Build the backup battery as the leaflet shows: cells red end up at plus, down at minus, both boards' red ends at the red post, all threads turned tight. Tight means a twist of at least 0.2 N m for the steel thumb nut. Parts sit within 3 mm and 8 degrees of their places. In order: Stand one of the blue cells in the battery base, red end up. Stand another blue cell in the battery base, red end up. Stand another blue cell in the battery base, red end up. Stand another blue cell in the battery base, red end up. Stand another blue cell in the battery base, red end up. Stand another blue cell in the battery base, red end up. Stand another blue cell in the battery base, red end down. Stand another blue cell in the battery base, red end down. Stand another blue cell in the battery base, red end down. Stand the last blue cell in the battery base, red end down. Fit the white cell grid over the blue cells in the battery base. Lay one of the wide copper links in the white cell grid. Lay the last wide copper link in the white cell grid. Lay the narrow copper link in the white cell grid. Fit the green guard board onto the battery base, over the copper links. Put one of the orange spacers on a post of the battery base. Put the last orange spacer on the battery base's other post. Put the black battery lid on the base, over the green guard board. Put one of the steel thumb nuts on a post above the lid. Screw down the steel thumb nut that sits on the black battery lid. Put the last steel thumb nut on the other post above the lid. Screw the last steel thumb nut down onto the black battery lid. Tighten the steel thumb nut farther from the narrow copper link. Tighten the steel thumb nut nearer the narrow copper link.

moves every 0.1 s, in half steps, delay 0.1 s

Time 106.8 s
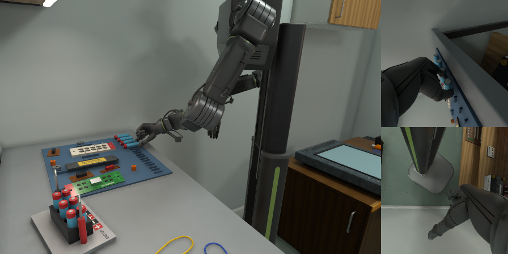C518 R536611567501580560495560420081t513490603i518589604m503590605r489590602l476588586e599533574 L448607498432558456554500416016t512481604i513441605m506463563r492466556l482467550e512553432

Lt500495500i500505500
Lt500494500i500505500
Lt500494500i500506500
Lt500495500i500506500
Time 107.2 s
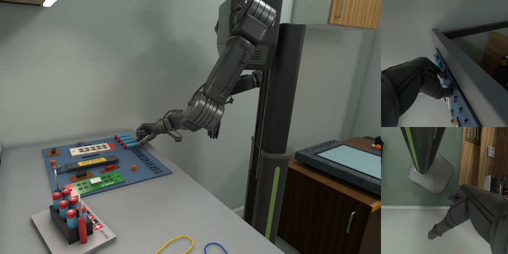C518 R535611567501580560495560420081t513490603i518589604m503590605r489590602l476588586e599533574 L448607499432558456554500416009t513476605i513446606m506463563r492466556l482467550e512553432

Lt500498499i500504499
Lt501493497i501508497m500500499r500500499l500500499
Lt501488496i502512495m500500497r500500497l501500498
L501496498t502486496i502512496
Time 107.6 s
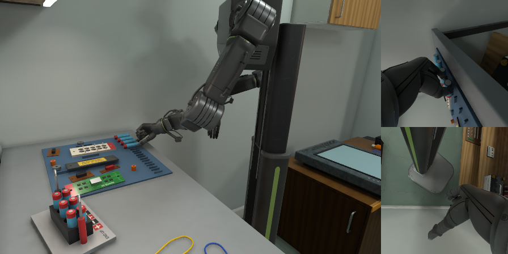C518 R536611567501580560495560420081t513490603i518589604m503590605r489590602l476588586e599533574 L448607499432558456554500416007t512476605i513448606m506463563r492466556l482467550e512553432

L501474496500498500500i502512496m500500497l501500498
L499448486501496496500m500500497r500500498l500500498
L494426464506488490500t501487496r500500498
L488420437513480482500m500500497r500500498l500500498
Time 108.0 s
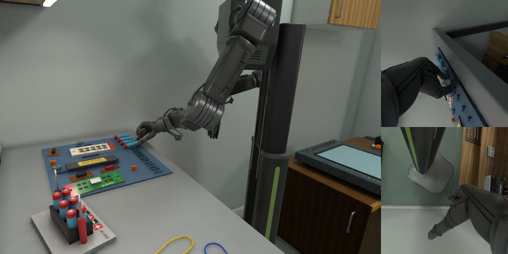C518 R535611567501580560495560420081t513490603i518589604m503590605r489590602l476588586e599533574 L448604498432558455555500417006t513474604i513449605m506463559r492466552l483467548e512552431

L483428415520472477500e493466428
L481438402522468474500m500500497r500500498l500499498
L481446397525466474500
L479450395526466472500
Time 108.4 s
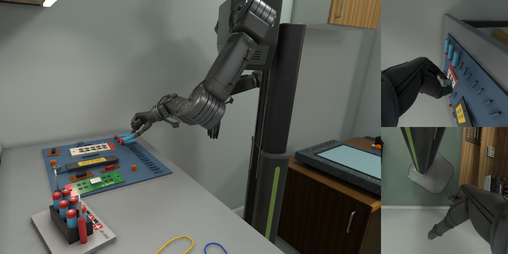C518 R536611567501580560495560420081t513490603i518589604m503590605r489590602l476588586e599533574 L447594488443568453563500423006t513474604i513448605m506463556r492466551l482467546e511547420

L479452392528466474500m500500498r500499498l500499498
L480452394528466477500
L479452392529466478500e514446428
L480452394531466479500e516442429
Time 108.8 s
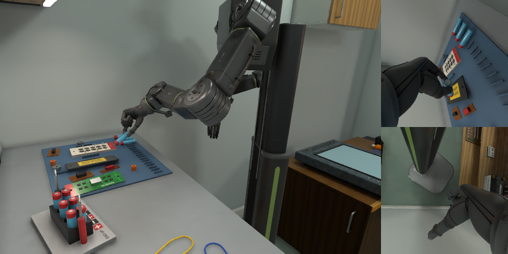C518 R535611567501580560495560420081t513490603i518589604m503590605r489590602l476588586e600533574 L444586470465583457578500438006t513474604i513448605m506463553r492465548l482466543e513541408

L479452392533466480500r499499499l500499500
L482454392533466483500
L482452392534466485500
L482452392533466486500
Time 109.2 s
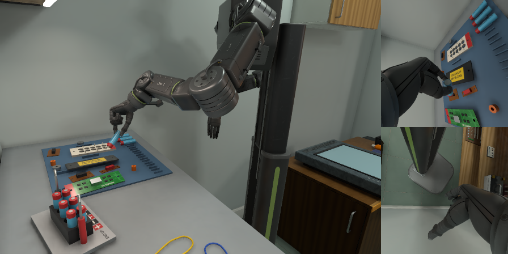C518 R535611567501580560495560420081t513490603i518589604m503590605r489590602l476588586e600533574 L441579452482593468588501453006t513474604i513448605m506463553r492465547l482465543e516531397

L483454391534466487500
L483454391536464489500
L483456391536464492500
L483456391536466492500
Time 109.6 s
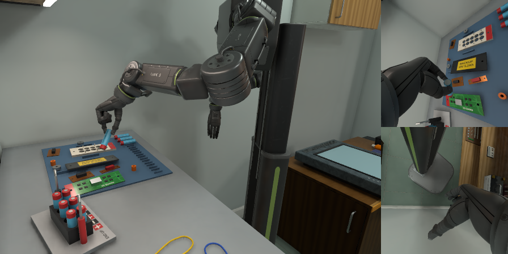C518 R535611567501580560495560420081t513490603i518589604m503590605r489590602l476588586e600533574 L439573438493598482595501469006t512474604i513448605m506463553r491464547l482465543e522522388

L483460391536466494500
L485464392537466497500
L485470392537466500500
L485474392537466500500
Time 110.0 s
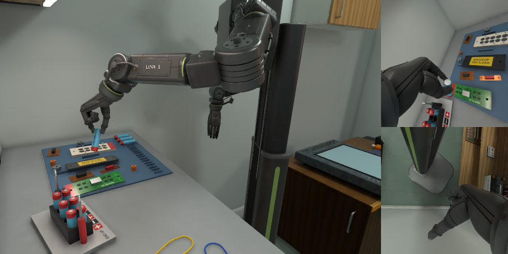C518 R535611567501580560495560420081t513490603i518589604m503590605r489590602l476588586e600533574 L436566418499600504600501490006t512474604i513448605m506463553r491464547l482465543e527514383

L486480390536466501500
L487484392536464504500
L487490392534464506500
L489494393536464507500
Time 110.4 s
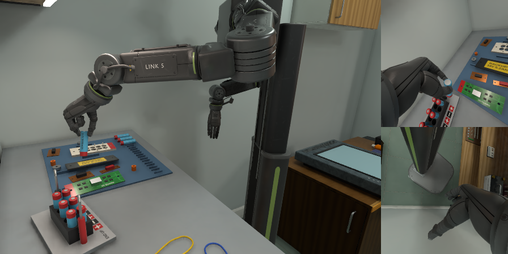C518 R536611567501580560495560420081t513490603i518589604m503590605r489590602l476588586e600533574 L434563404497597522600502507006t512474604i513448605m506463553r491464547l482465543e531509380

L488498395536466510500
L489506396536466510500e497510503
L488526403532468512500
L491550416528472511500
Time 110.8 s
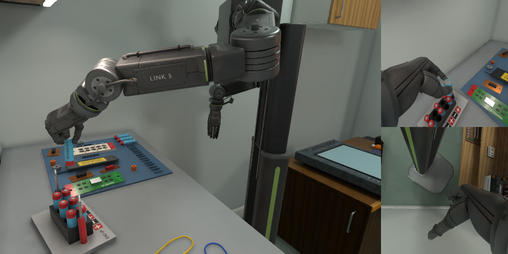C518 R536611567501580560495560420081t513490603i518589604m503590605r489590602l476588586e600533574 L431562385485589542596502529006t512474604i513448605m506463553r491464547l482465543e533509380

L494570439519480508500
L499576467
L500556487503494503500
hold
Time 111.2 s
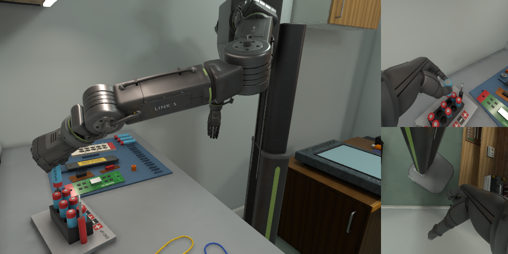C518 R535611567501580560495560420081t513490603i518589604m503590605r489590602l476588586e600533574 L430571373475582551591502541006t512474604i513448605m506463553r491464547l482465543e530517383

hold
hold
hold
hold
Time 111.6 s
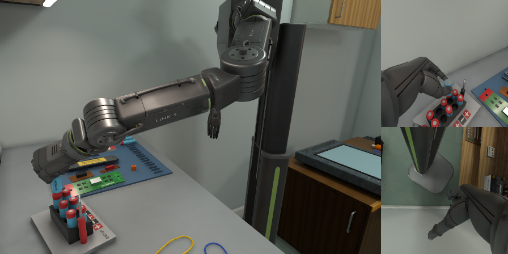C518 R535611567501580560495560420081t513490603i518589604m503590605r489590602l476588586e599533574 L429575373474582551591502542006t512474604i513448605m506463553r491464547l482465543e529520385

hold
hold
L502496504
hold
hold
L502498504
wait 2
